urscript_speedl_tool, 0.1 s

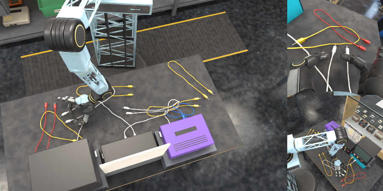R -331 1339 452, -69 63 -36, -56 -15 81, 28, tips 0 -27 158, 30 125 157, 0 24 160, -30 125 157. Base. Camera 1374, 5 91 41, 100 -6 0

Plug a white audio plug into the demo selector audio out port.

speedl(in_tool([-0.005, -0.011, 0.060, -0.47, -0.09, 0.39]), a=5)
rq_move(208)
set_thumb([0.000, 0.000, 0.000])
set_index([0.000, 0.000, 0.000])
set_middle([0.000, 0.000, 0.000])
set_ring([0.000, 0.000, 0.000])
set_base([0.000, 0.000, 0.00])
